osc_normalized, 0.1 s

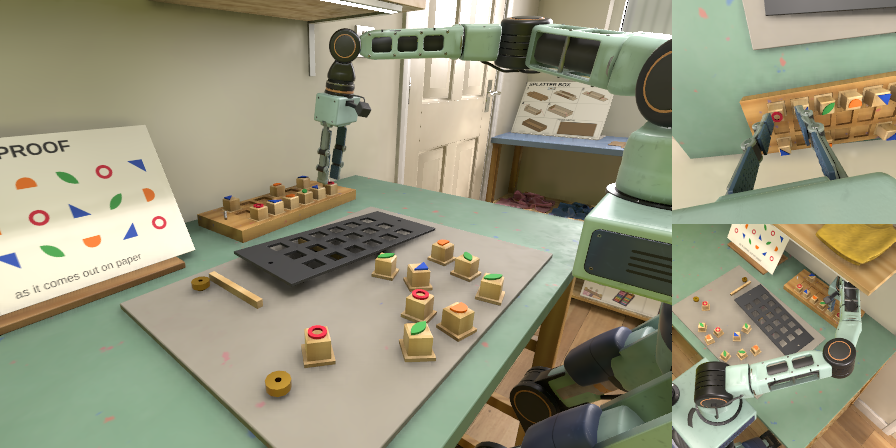R 659 3 83, 16 2 -99, -16 99 -1, 41. Base. Camera 27 672 301, 63 -69 -36, -74 -67 0

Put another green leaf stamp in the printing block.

[-0.134, 0.042, -0.001, 0.002, 0.019, 0.041, 0.41, 0.000, 0.000, 0.000]
